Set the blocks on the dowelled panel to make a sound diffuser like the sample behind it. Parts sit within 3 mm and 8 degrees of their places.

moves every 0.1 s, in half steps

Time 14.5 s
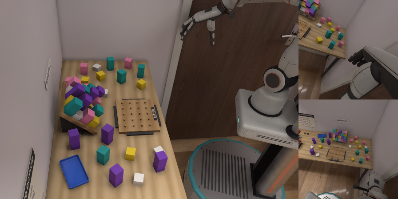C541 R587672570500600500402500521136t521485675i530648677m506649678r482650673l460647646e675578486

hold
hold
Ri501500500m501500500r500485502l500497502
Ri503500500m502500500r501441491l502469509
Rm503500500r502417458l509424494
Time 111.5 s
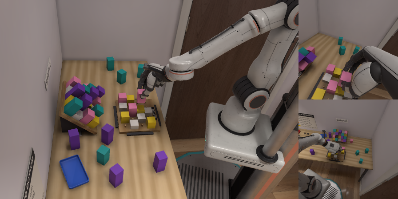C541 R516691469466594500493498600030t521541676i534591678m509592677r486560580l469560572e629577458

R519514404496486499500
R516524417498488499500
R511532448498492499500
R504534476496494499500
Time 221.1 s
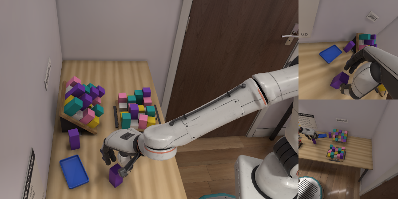C541 R495702380498600502431497572047t521533677i533600678m509600678r486557593l470556584e609584373

R502514501t500505500i500494500m500494500
R502506501t500505500m500494500
R502502501t500504500i500494500m500494500
Rt500504500i500494500m500494500
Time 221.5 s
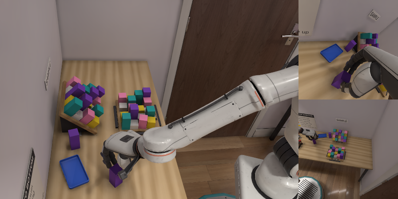C541 R495704380498600502431497572035t521538677i533594678m509593678r486557593l470556584e608585373

Rt500499500i500494500m500498500
Rt500506498i500497499m500497498
Rt502520495i499492497m499491496r500501497l500500497
Rt503532490i498487495m499486494r500500496l501500496
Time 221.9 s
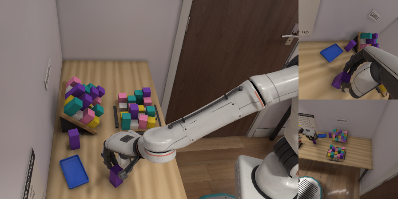C541 R495704380498600502431497572032t521538676i534591678m509591678r486557592l470556584e608585373

Rt504534489i498485495m499485494r500500496
R502494501i498484495m500484494r500500496l501501496
R502488501r499500496
R502470506r499501496l501501497
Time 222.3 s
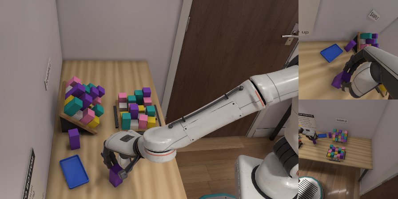C541 R495704380498600502431497572030t521540676i534591678m510591678r486557587l470557578e609584373

R504452514500496500500r500501496l500501497
R508440539500490500500
R516442568500482500500r500501496l500501497
R519450590500476500500
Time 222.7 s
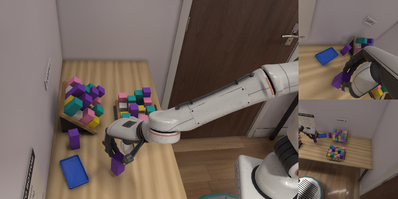C541 R496693388498600502425497566030t522540676i534591678m510591678r486558582l470558575e617581377

R519460598498472501500r499502498l500501498
R518470594498474501500
R517474591500476500500r499502499l500501499
R517478580502478499500
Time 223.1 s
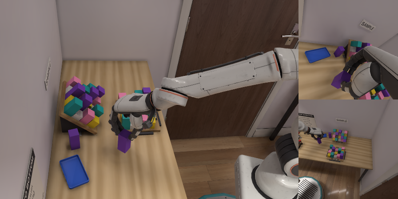C541 R500686408498600501414498550030t522540676i534591678m510591678r486560580l469559573e625579382

R515478575502480501500
R516480568501480502500
R516480570500480500500
R514480571500482500500
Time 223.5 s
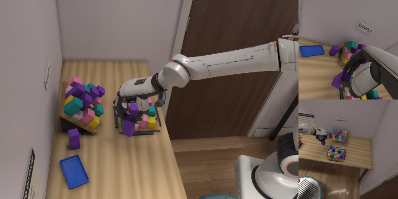C541 R503681424497600501407497536030t522540676i534591678m510591678r485560580l469560573e628579384

R514482569502482499500
R514482571502480501500
R516480577501478502500
R515476583500476500500
